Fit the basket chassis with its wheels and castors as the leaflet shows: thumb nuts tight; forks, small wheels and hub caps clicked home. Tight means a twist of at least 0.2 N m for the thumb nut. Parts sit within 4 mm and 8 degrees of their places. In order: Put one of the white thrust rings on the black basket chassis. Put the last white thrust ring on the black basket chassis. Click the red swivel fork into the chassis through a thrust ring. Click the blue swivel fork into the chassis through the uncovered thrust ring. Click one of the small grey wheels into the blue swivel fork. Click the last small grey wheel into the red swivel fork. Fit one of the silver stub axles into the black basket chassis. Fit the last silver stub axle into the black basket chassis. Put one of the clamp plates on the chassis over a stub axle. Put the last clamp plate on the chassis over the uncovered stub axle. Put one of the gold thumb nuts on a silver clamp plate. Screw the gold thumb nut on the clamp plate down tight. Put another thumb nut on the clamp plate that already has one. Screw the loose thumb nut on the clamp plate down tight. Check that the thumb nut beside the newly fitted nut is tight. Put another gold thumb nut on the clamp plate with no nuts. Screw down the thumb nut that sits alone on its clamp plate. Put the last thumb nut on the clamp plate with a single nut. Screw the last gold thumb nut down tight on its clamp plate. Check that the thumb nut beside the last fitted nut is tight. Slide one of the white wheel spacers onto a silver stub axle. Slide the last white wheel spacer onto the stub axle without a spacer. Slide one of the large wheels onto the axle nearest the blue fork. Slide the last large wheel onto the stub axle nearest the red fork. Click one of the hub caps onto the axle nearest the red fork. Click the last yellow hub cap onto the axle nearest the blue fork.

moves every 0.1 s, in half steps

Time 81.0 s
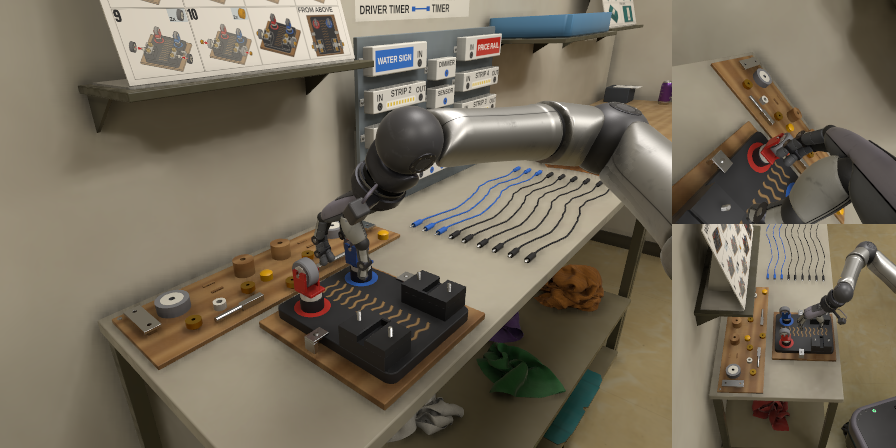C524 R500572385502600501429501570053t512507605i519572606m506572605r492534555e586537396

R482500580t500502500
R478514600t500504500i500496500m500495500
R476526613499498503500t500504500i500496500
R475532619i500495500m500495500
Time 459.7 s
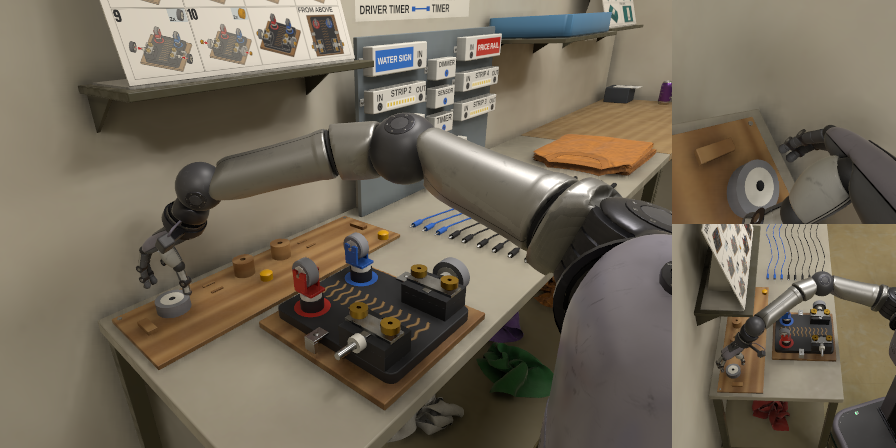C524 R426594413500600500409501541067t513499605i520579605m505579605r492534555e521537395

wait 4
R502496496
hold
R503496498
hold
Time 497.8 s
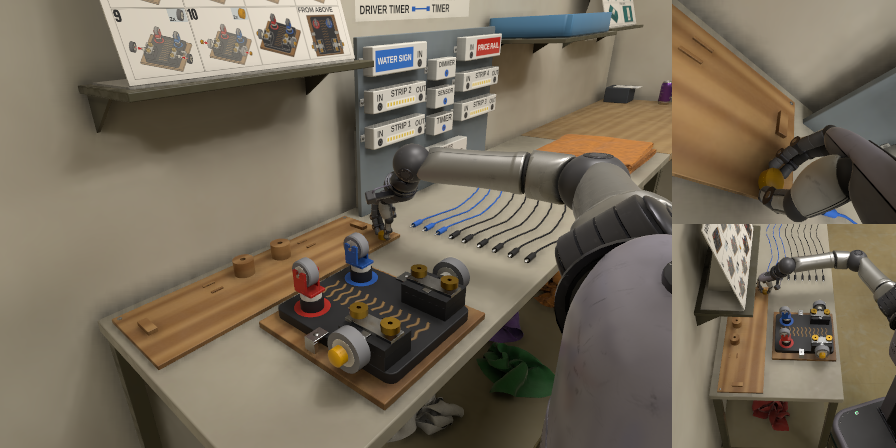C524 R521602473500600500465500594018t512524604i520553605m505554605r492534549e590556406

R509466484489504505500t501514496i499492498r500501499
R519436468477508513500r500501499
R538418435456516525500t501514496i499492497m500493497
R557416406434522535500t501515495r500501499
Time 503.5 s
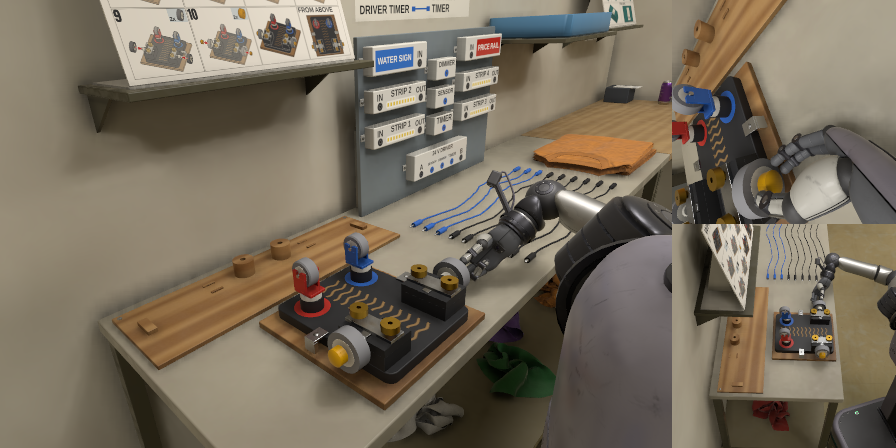C524 R547593416429502430466587537031t513517604i520559605m505562605r492535550e622579371

Rr500499505
R501498502i500501500
R519498521r500500502
R539494539t500499500i500503500m500502500
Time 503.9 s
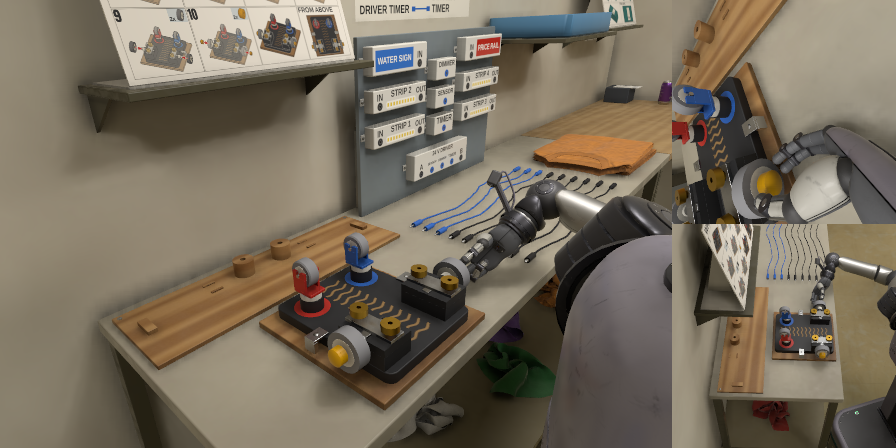C524 R548593417429502430466587536033t512516604i520561605m505562605r492534555e622579371

R543480546e492488524
R539466539t500496500i500504500m500504500e492488524
R526450528
R517440518t500496500i500503500m500503500
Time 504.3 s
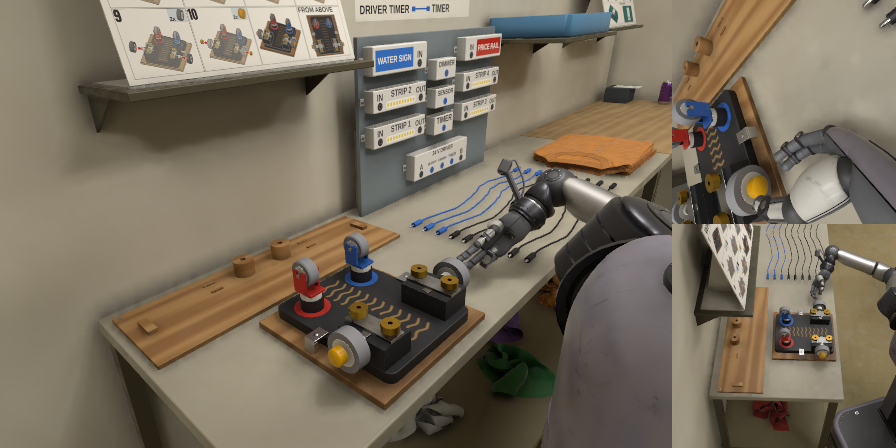C524 R554589423429502430466587537040t512514604i520565605m505566605r492534555e621577375

R513436513t500497500i500503500m500503500
R510434510t500497500i500504500m500503500
R510432510t500496500i500504500m500504500
R510436510
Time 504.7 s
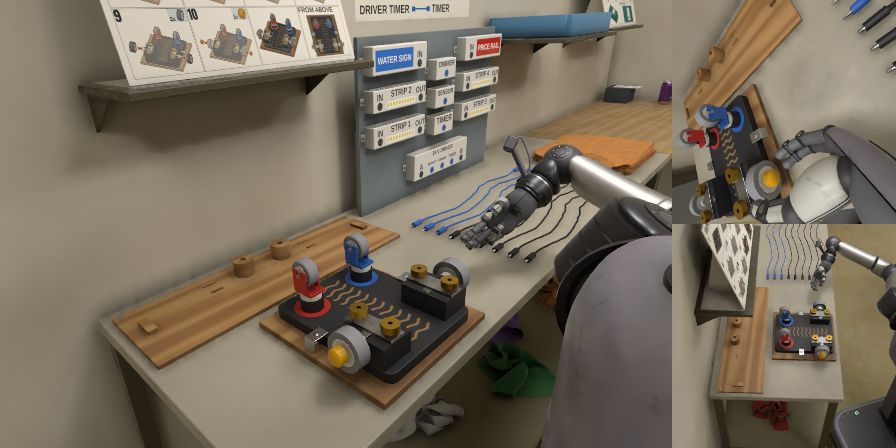C524 R556579426429502430466587537047t512510604i520569605m505569605r492534555e621573377

R506452505
Re496498508
hold
hold
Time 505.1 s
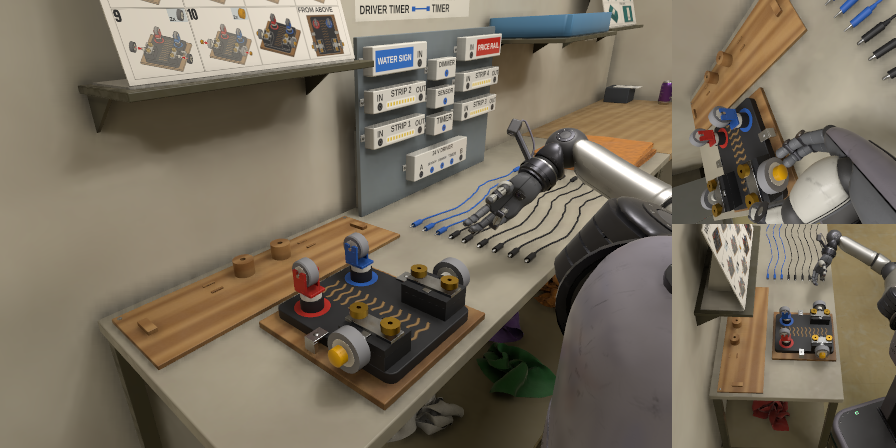C524 R557574426429502430466587537050t512508604i520571605m505571605r492534555e620572379

hold
R497498499
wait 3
R496500501
hold
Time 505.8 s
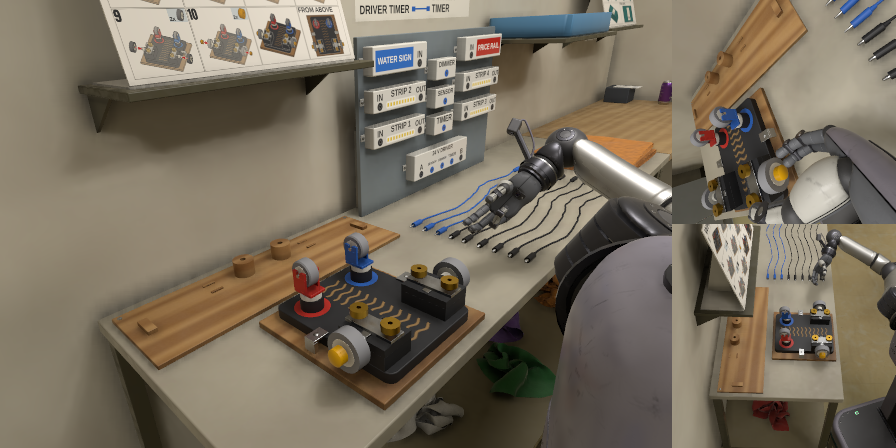C524 R557573427429502430466587537050t512508604i520571605m505571605r492534555e620572379

hold
R497498499
hold
hold
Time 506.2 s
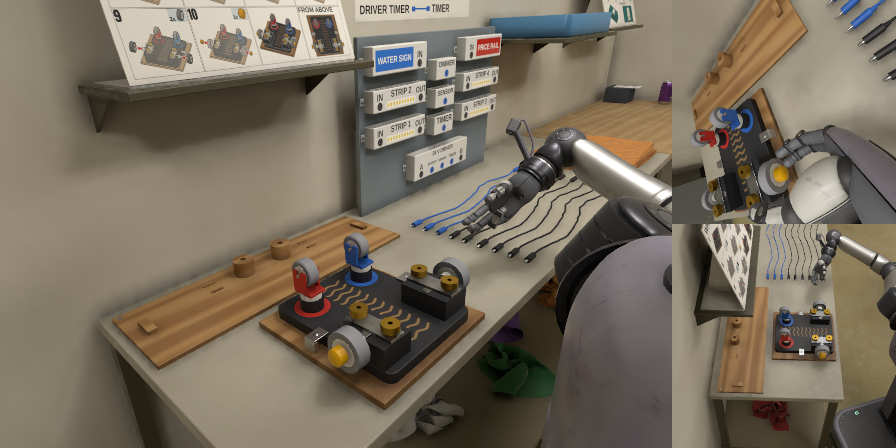C524 R557573427429502430466587537050t512508604i520571605m505571605r492534555e620572379

hold
hold
hold
hold
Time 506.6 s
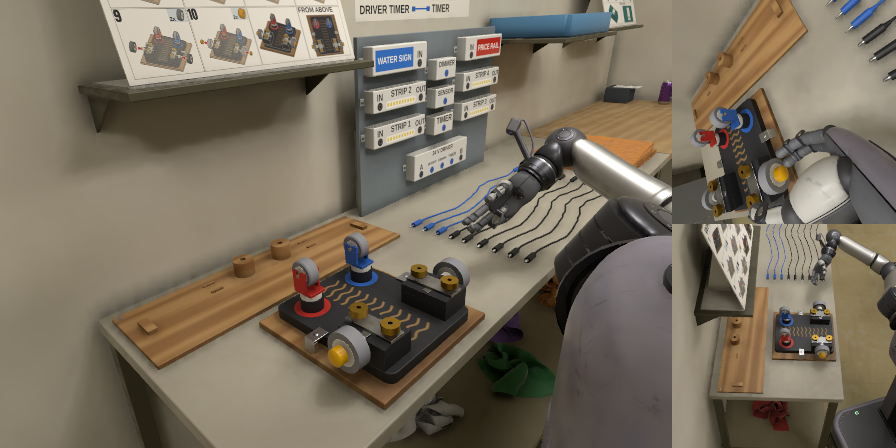C524 R557573427429502430466587537050t512508604i520571605m505571605r492534555e620572379

done
